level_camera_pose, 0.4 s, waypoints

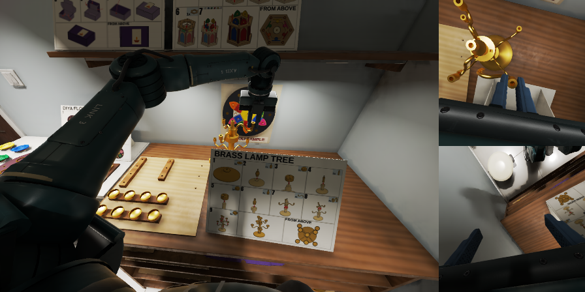R 498 139 32, 0 100 -1, -91 0 42, 110. L 124 243 488, 3 97 25, 99 0 -12, 15. Base. Head 25 35. Camera 555, 0 57 82, 100 0 0
R624535258500600499409500542110 L531561372503597525599500488015 B500500500 E500500

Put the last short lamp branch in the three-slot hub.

L536561382503597524599500490000 E499500
